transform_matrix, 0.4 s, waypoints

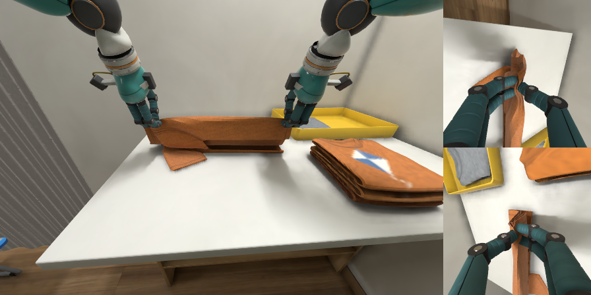R 593 -185 921, 47 0 -88, -88 -1 -47, 0, tips 0 -6 143, 12 7 145, -12 7 145. L 593 186 922, 47 0 -88, 88 1 47, 0, tips 0 9 144, 12 -8 145, -12 -9 145. Base. Head 0 30. Camera 198 0 1059, 87 0 -50, 0 -100 0
right matrix: 0.011 -0.884 0.467 0.593 -1.000 -0.009 0.005 -0.185 0.000 -0.467 -0.884 0.921; gripper: 0.000; thumb: 0.000 -0.006 0.143; index: 0.012 0.007 0.145; middle: -0.012 0.007 0.145
left matrix: -0.005 0.882 0.471 0.593 1.000 0.006 0.001 0.186 -0.002 0.471 -0.882 0.922; gripper: 0.000; thumb: 0.000 0.009 0.144; index: 0.012 -0.008 0.145; middle: -0.012 -0.009 0.145
base: 0.000 0.000 0.000
head: 0.000 0.524

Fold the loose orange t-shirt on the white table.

right matrix: 0.010 -0.851 0.525 0.555 -1.000 -0.009 0.005 -0.186 0.001 -0.525 -0.851 0.871; thumb: 0.000 0.012 0.133; index: 0.012 -0.008 0.138; middle: -0.012 -0.007 0.138
left matrix: -0.005 0.853 0.523 0.555 1.000 0.006 0.000 0.186 -0.003 0.523 -0.853 0.872; thumb: 0.000 -0.011 0.133; index: 0.012 0.007 0.138; middle: -0.012 0.007 0.138
base: 0.000 0.001 0.000
